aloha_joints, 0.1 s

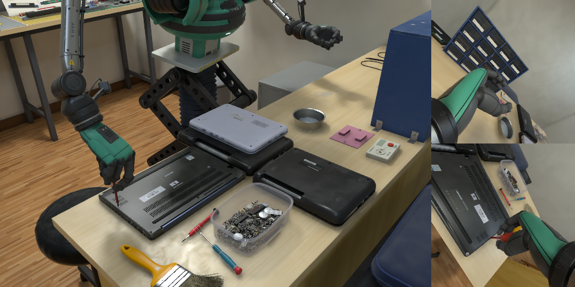R joints 14 128 -77 97 23 32 62, 208 -648 90, -14 -15 -98, 96 23 -17, 10, tips 16 32 124, 24 58 125, 6 56 125, -10 43 56, -22 42 51. L joints -66 59 31 137 41 22 95, 363 212 207, 37 -93 -2, -93 -36 -3, 42, tips 15 -18 124, 23 -75 126, 6 -75 125, -10 -40 66, -21 -39 60. Torso joints 228. Base. Camera 765 -1092 584, -47 72 -51, 84 54 -2
[-1.155, 1.024, 0.545, 2.400, 0.720, 0.388, 1.651, 0.44, 0.015, -0.018, 0.124, 0.023, -0.075, 0.126, 0.006, -0.075, 0.125, -0.010, -0.040, 0.066, -0.021, -0.039, 0.060, 0.239, 2.232, -1.347, 1.692, 0.403, 0.557, 1.080, 0.10, 0.016, 0.032, 0.124, 0.024, 0.058, 0.125, 0.006, 0.056, 0.125, -0.010, 0.043, 0.056, -0.022, 0.042, 0.051, 0.228, 0.000, 0.000, 0.000]

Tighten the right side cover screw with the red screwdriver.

[-1.152, 1.024, 0.543, 2.401, 0.721, 0.385, 1.650, 0.44, 0.015, -0.018, 0.125, 0.023, -0.075, 0.126, 0.006, -0.075, 0.125, -0.010, -0.041, 0.066, -0.021, -0.039, 0.060, 0.220, 2.272, -1.338, 1.790, 0.560, 0.346, 1.268, 0.01, 0.018, 0.048, 0.119, 0.022, 0.048, 0.122, 0.006, 0.054, 0.124, -0.010, 0.044, 0.056, -0.021, 0.042, 0.050, 0.228, 0.000, 0.000, 0.000]
